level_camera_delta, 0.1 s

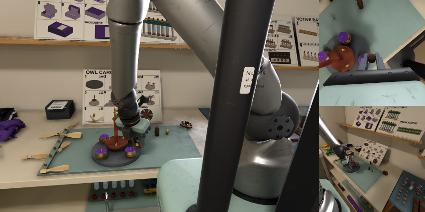R -61 406 653, 18 93 33, 88 0 -47, 21. Camera 1295, 1 36 93, 100 -4 0

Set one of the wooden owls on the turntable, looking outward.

R460486509500460500495
